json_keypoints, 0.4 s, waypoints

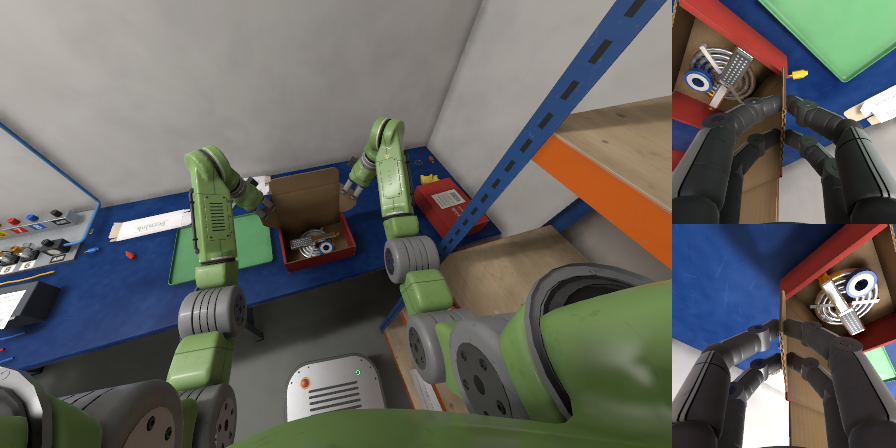R 636 -150 201, 20 29 -94, -85 53 -1, 0, tips 18 -8 147, 18 5 146, -18 7 147, -18 -6 146. L 601 138 201, 26 -24 -94, 71 71 1, 0, tips 18 6 147, 18 -7 146, -18 -8 146, -18 5 145. Base. Head -10 54. Camera 107 -12 761, 58 -10 -81, -17 -99 0
{"right": {"points": [612.2, -184.8, 313.8, 644.1, -155.0, 201.6, 627.2, -144.4, 201.4], "thumb": [18.3, -7.8, 146.5], "index": [18.4, 5.2, 146.1], "middle": [-18.4, 7.0, 146.7], "ring": [-18.4, -6.2, 145.8]}, "left": {"points": [570.7, 166.9, 313.2, 608.4, 145.6, 200.8, 594.3, 131.4, 200.5], "thumb": [18.5, 5.8, 146.8], "index": [18.4, -7.1, 145.6], "middle": [-18.4, -8.0, 146.3], "ring": [-18.4, 5.3, 145.3]}, "base": [0.0, 0.0, 0.000], "head": [-0.166, 0.940]}

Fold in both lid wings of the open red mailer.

{"right": {"points": [594.9, -167.8, 314.5, 633.6, -149.2, 202.0, 620.7, -133.9, 201.9], "thumb": [18.3, 9.5, 137.2], "index": [18.4, -17.7, 133.7], "middle": [-18.4, -18.8, 132.2], "ring": [-18.4, 15.2, 134.4]}, "left": {"points": [557.6, 145.9, 313.4, 599.9, 136.2, 201.0, 590.6, 118.0, 201.0], "thumb": [18.4, -13.8, 137.0], "index": [18.4, 15.0, 133.5], "middle": [-18.4, 16.0, 132.8], "ring": [-18.4, -15.0, 133.8]}, "base": [-0.1, -0.1, 0.000]}
